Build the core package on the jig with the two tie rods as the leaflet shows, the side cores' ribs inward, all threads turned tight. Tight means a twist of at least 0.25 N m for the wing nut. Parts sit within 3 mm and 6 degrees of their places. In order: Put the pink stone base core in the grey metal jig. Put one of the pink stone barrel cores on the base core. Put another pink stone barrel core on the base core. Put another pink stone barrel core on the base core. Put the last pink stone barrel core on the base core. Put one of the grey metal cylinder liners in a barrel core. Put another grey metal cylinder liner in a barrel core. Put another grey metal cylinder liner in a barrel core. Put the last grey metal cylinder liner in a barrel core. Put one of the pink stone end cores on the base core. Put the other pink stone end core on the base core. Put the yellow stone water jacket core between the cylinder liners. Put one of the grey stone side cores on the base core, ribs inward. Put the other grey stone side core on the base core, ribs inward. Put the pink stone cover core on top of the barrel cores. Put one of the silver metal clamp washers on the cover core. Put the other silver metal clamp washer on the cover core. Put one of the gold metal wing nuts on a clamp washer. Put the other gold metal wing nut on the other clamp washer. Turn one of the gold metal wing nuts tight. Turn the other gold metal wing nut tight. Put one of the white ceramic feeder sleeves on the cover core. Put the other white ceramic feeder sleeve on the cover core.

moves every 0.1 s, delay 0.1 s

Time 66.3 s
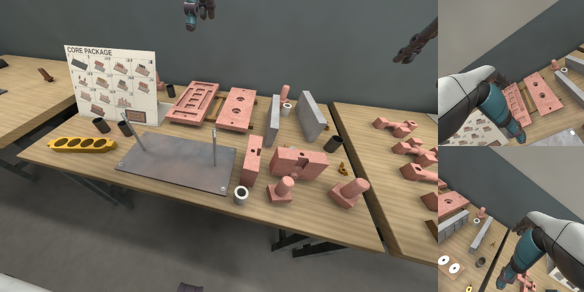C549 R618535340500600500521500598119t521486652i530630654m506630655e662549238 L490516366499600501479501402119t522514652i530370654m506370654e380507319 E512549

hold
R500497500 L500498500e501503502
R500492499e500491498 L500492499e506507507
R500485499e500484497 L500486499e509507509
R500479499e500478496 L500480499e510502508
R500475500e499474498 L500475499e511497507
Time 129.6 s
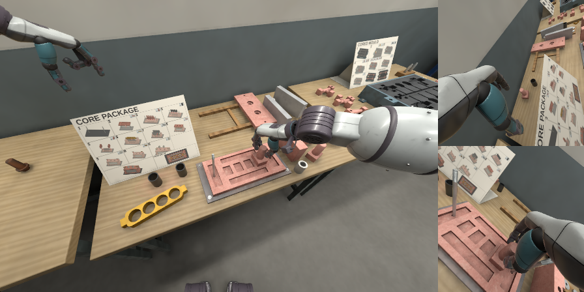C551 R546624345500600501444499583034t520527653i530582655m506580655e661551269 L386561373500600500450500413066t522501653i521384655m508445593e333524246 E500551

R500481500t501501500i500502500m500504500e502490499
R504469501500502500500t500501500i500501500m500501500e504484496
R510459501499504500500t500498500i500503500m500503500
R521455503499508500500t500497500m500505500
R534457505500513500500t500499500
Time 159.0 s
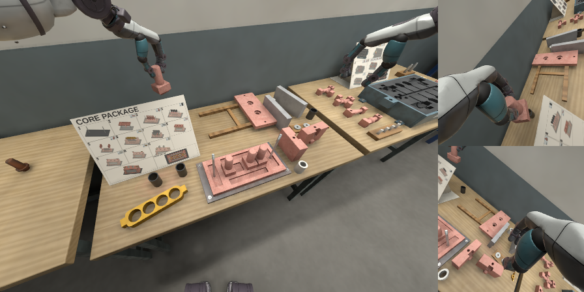C551 R616560373499600500450500586046t522525653i530591655m506592655e669523247 L442563396500600501461501408025t522468653i530422655m506424654e356505285 E500551

L548492466499483501500
L551499464499483501500
L551501464499483500500e522489519
L549509465499483500500e526490523
L547518467500483500500e534488527
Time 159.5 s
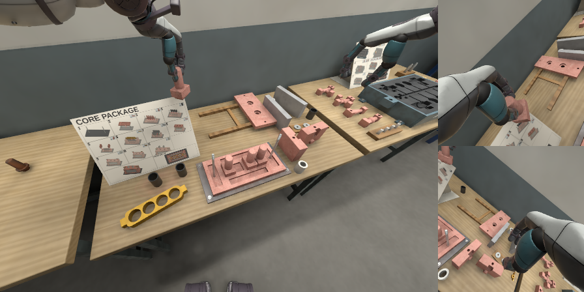C551 R616560373499600500450500587046t522525653i530591655m506592655e669523247 L467560378500600500491500400025t522468653i530422655m506424654e364494289 E500551

L547523468500483500500e540485529
L547526467499483501500e546489533
L547527467499484501500e551489533
L547527467499484500500e556492533
L546526467499484500500e561494532
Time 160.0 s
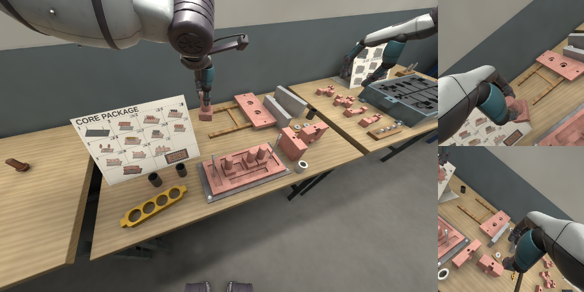C551 R616560373499600500450500587046t522525653i530591655m506592655e669523247 L491573361500600501522501402025t522468653i530422655m506424654e385488305 E500551

L546526467499484501500e565499532
L546526467500483501500e569503530
L547526468500483501500e571507527
L547527467499484500500e571511523
L543529469499485500500e567515519
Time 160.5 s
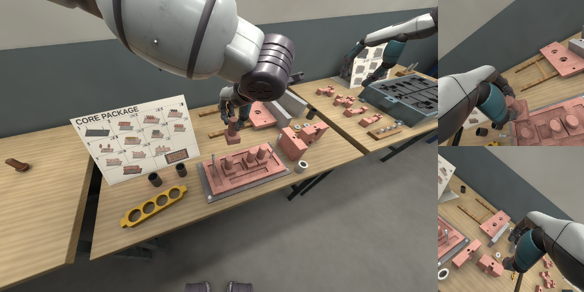C551 R616560373499600500450500587046t522525653i530591655m506592655e669523247 L516587344500600501550501413025t522468653i530422655m506424654e419488321 E500551

L527536480500490500500e548521515
L509544493e526526512
L499543500
L498536501
L499523500
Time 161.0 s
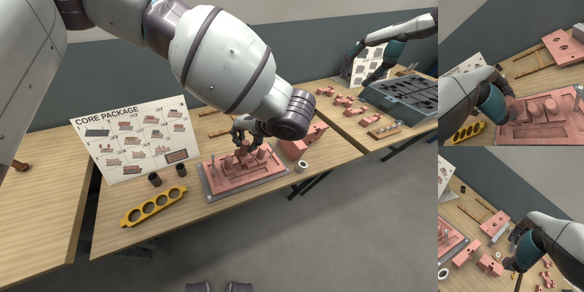C551 R616560373499600500450500587046t522525653i530591655m506592655e669523247 L525608337500600500560500420025t522468653i530422655m506424654e441500329 E500551

L500512499
L500505499
L500503500
hold
hold
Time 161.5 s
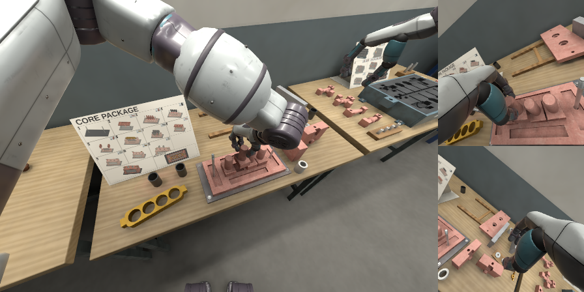C551 R616560373499600500450500587046t522525653i530591655m506592655e669523247 L525613337500600501560500420025t522468653i530422655m506424654e442505331 E500551

hold
hold
hold
L499500499500501500500
L497501499500502500500
L495502499500502500500
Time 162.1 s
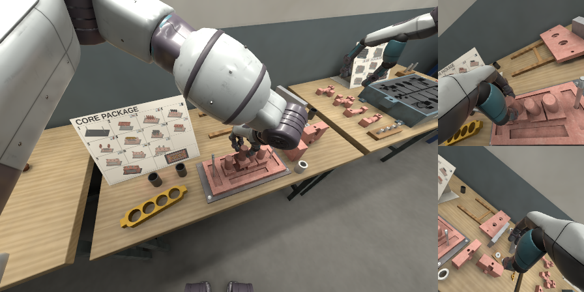C551 R616560373499600500450500587046t522525653i530591655m506592655e669523247 L525614337500600501559500419025t522468653i530422655m506424654e442505331 E500551

L495503499500502500500e492504501
L496504499500502499500e491511502
L497504499e490515503
L498505499500501500500e494514503
L499506500e497511502
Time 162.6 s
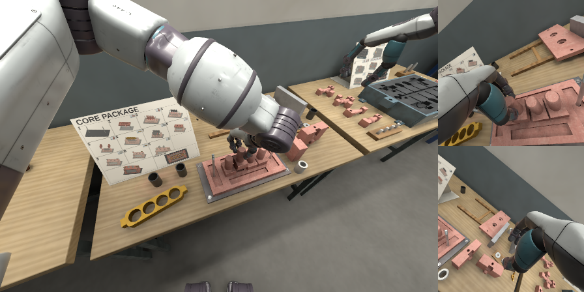C551 R616560373499600500450500586046t522525653i530591655m506592655e669523247 L523616336501600501556500417025t522468653i530422655m506424654e438509331 E500551

L500505500e499505502
L500504500
L500506499
L500504501
L500505500
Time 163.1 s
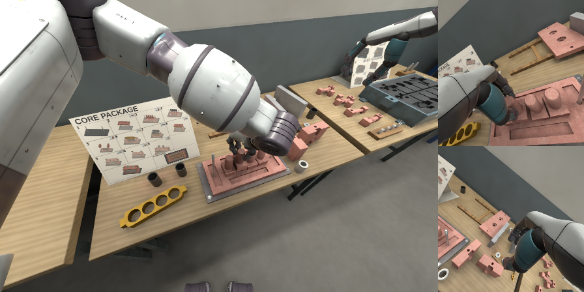C551 R616559373499600500450500587046t522525653i530591655m506592655e669523247 L523618336501600501556500417025t522468653i530422655m506424654e438512332 E500551

L500505500t502479495i499517494m500505499
L500505500
L500505500
L500505500
L499505499
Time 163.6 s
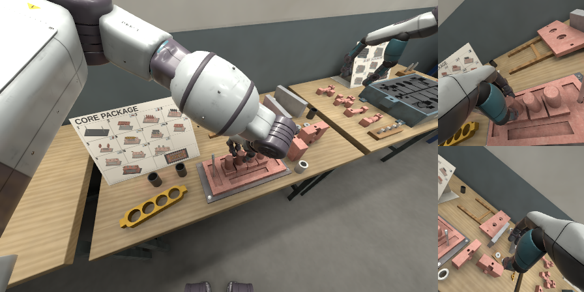C551 R616559373499600500450500587046t522525653i530591655m506592655e669523247 L523621336501600500556500417025t522468653i530422655m506424654e438515332 E500551

L499505499
L500504500
hold
hold
hold
R503508507500502500500t500498500i500502500m500501500 Lt501484496i500512496m500503499
